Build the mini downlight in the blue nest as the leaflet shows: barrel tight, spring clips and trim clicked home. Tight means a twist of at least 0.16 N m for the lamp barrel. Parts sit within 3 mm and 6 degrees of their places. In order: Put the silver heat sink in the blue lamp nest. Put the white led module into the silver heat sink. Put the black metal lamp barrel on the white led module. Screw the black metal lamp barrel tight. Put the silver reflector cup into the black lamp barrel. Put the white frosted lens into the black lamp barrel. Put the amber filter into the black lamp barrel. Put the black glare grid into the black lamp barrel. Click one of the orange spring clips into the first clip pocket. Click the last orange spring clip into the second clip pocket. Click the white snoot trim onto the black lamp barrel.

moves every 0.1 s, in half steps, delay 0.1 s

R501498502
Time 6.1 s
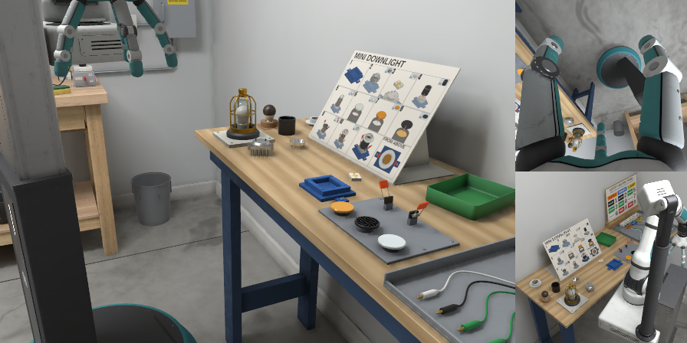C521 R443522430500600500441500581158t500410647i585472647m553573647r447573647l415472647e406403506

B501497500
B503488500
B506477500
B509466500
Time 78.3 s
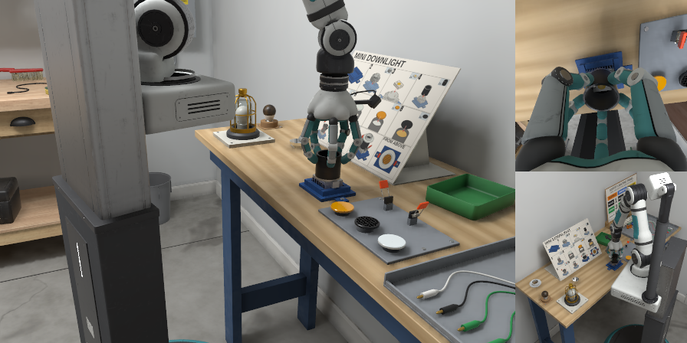C521 R540580485500600501433501426051t500468646i530489646m521527646r481529646l468491646e486430485

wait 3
R497498499t500508497i490509495m489494496r502486496l514499495
hold
hold
Rt500504499i495505498m494497498r501493498l507500498
Rt500501500i500500501m500499500r501500500l500501500
Rt500499500i501500500m500501500r500501500l499501500
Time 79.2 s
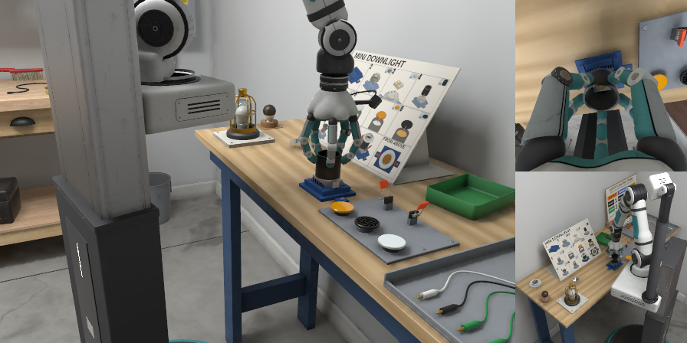C521 R540580485500600501432501426052t500467647i531489647m521527646r481530646l468489646e486430485

Rm500501500r499500500
Rt500499500i501500500m500501500r499500500l499500500
Ri501500500m500501500r499500500l499500500
Rt500496500i504499500m502503500r497503500l496499500
Rt500496499i504499499
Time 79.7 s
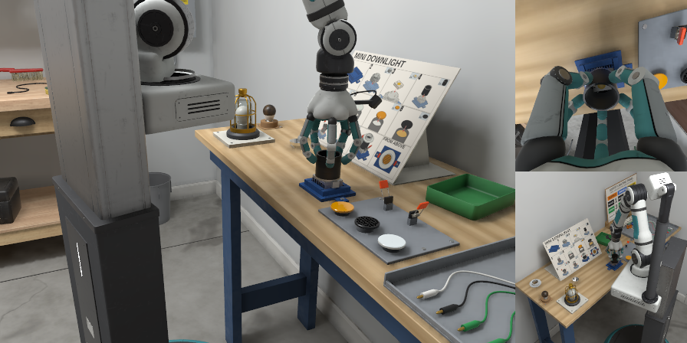C521 R539580485500600501432501427057t500465647i533488647m522529646r480531647l466490647e486430485

Rm501502500r498501500l498499500
Rt500498500i502500500
R499494498
R499486498m499501500
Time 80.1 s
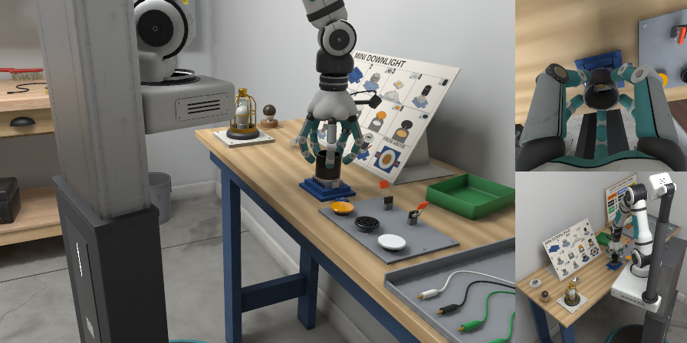C521 R539580485500600501431501427062t500461646i537487647m524531646r478532647l463489647e486430485

R500478500
R498472501r499499500
R496468511i500501500
R493466528
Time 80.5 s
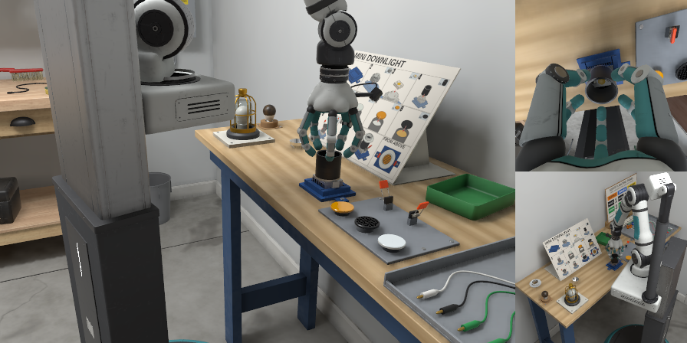C521 R539574486500600501431501427062t500461647i537487647m523531646r477532647l463489647e480428485

R490472555
R488480583500498500500
R486494603500492500500
R487512614500484500500
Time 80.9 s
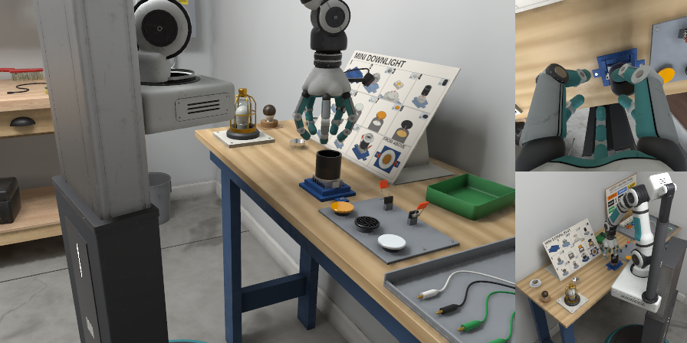C521 R537570503501600500433501425062t500461647i537488647m523531646r477531647l463489647e475427490

R488526618501476502500
R491534619503472501500
R488538618503472501500
R486538617503472501500
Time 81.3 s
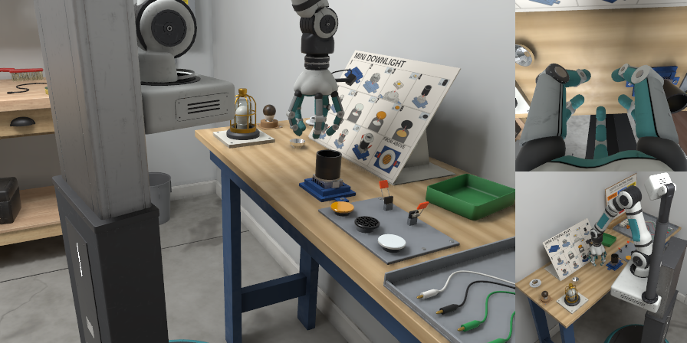C521 R534577528500600500449500414062t500461647i537488647m523531646r477531647l463489647e483431501

R486534617502478499500
R486532617502486499500
R485530610
R485526597503498501500
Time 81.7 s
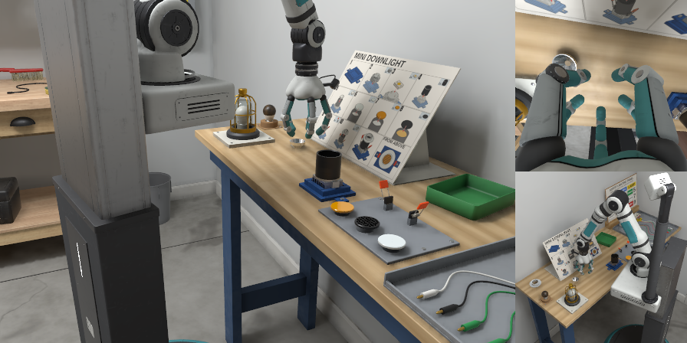C521 R531584553500600499459499409062t500461647i537488647m523531646r477531647l463489647e488437516

R489518576
R494512553
R496506530
hold
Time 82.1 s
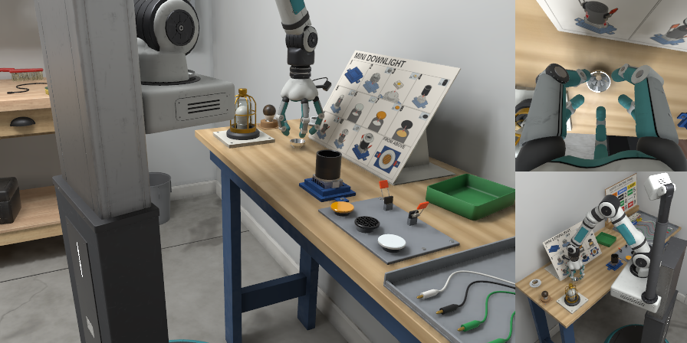C521 R529587566500600500459500409062t500461647i537488647m523531646r477531647l463489647e489441524

R500498500
hold
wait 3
R500500496
hold
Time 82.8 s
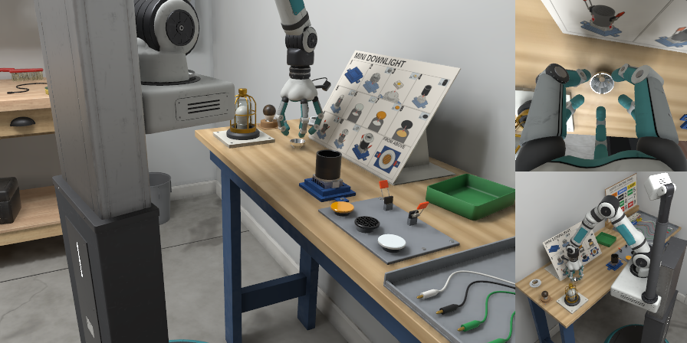C521 R530587567500600500459500409062t500461647i537488647m523531646r477531647l463489647e489441524

R500498496
hold
hold
R501512497t500502500i498500500m499499500r501499500l502500500
R501524497t500501500
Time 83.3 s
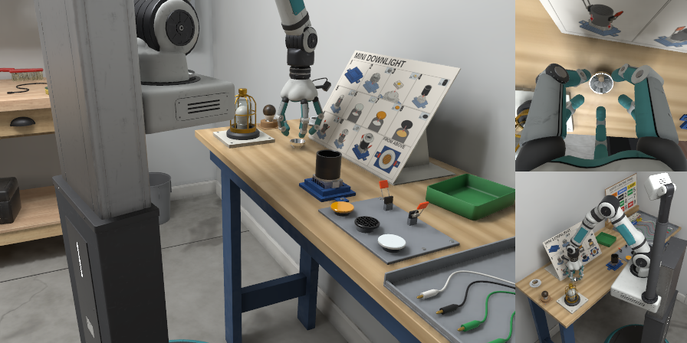C521 R530588566500600500459500409062t500461647i537488647m522531646r477531647l464489647e489442524

R501528497t500505499i493502498m496494498r504495498l507502498
R501524497t500502500i498501500m499498500r502498500l501500500
R501520497t500503499i497501499m498497499r502497499l503501499
R499514498t500499501i502500501m501501501r500501501l498499501
